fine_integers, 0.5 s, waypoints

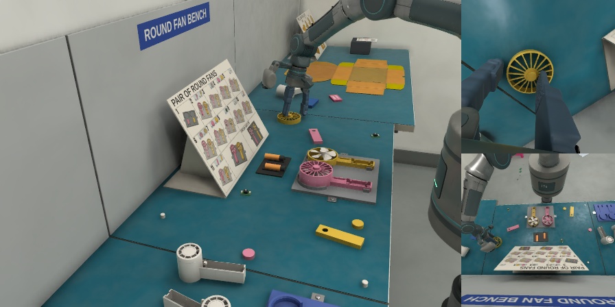R 698 -349 34, 16 15 -98, 69 69 22, 60. Base. Camera 203 977 594, 43 -77 -46, -88 -48 -3
69811,-34894,3354,11556,28089,3109,6037,0,0,0

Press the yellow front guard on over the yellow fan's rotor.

69839,-34895,2812,11548,28067,3108,4737,0,15,1
